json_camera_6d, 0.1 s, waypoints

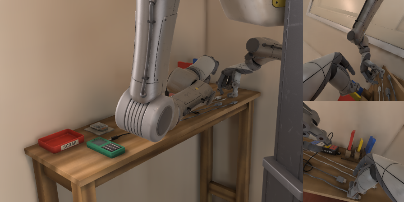R 285 -22 1360, -27 95 15, -59 -28 76, 10, tips 17 32 122, 18 69 124, 7 47 80, -11 43 71. L 210 -86 1263, 22 25 94, -55 83 -9, 15, tips 15 -29 134, 16 -72 135, 7 -47 81, -11 -44 72. Base. Camera 449, -4 -95 -31
{"right": {"position": [0.285, -0.022, 1.360], "rotation": [-0.764, -0.119, -0.635, -0.586, -0.285, 0.759], "gripper": 0.010, "thumb": [0.017, 0.032, 0.122], "index": [0.018, 0.069, 0.124], "middle": [0.007, 0.047, 0.080], "ring": [-0.011, 0.043, 0.071]}, "left": {"position": [0.210, -0.086, 1.263], "rotation": [0.803, 0.502, -0.323, -0.553, 0.828, -0.087], "gripper": 0.015, "thumb": [0.015, -0.029, 0.134], "index": [0.016, -0.072, 0.135], "middle": [0.007, -0.047, 0.081], "ring": [-0.011, -0.044, 0.072]}, "base": [0.000, 0.000, 0.000]}

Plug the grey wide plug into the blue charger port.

{"right": {"position": [0.265, -0.006, 1.349], "rotation": [-0.763, -0.120, -0.635, -0.586, -0.285, 0.759], "gripper": 0.010, "thumb": [0.016, 0.031, 0.121], "index": [0.018, 0.069, 0.124], "middle": [0.007, 0.046, 0.080], "ring": [-0.011, 0.043, 0.072]}, "left": {"position": [0.210, -0.086, 1.263], "rotation": [0.803, 0.502, -0.321, -0.553, 0.828, -0.090], "gripper": 0.015, "thumb": [0.015, -0.029, 0.134], "index": [0.016, -0.073, 0.135], "middle": [0.007, -0.047, 0.081], "ring": [-0.011, -0.044, 0.072]}, "base": [0.000, 0.000, 0.000]}
